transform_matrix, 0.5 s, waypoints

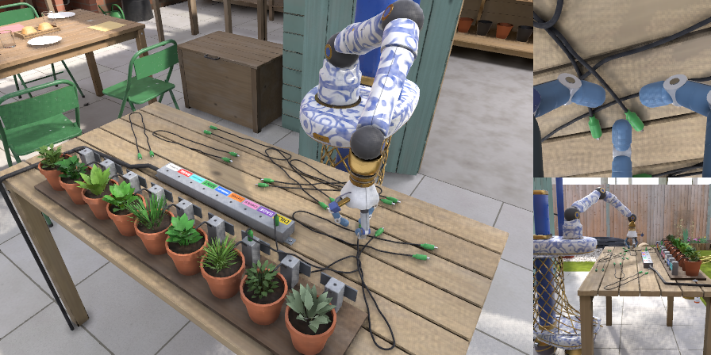R 492 301 34, 0 1 -100, -70 -72 -1, 32, tips 0 -24 132, 21 12 132, -21 12 133. Base. Camera 1224 579 736, -64 -49 -58, -60 80 -1
matrix: 0.716 -0.698 0.001 0.492 -0.698 -0.716 0.011 0.301 -0.007 -0.009 -1.000 0.034; gripper: 0.032; thumb: 0.000 -0.024 0.132; index: 0.021 0.012 0.132; middle: -0.021 0.012 0.133
base: 0.000 0.000 0.000

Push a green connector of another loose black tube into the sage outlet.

matrix: 0.716 -0.699 -0.004 0.464 -0.698 -0.716 0.014 0.307 -0.013 -0.007 -1.000 0.013; index: 0.022 0.013 0.132; middle: -0.021 0.013 0.132
base: -0.001 0.001 0.000
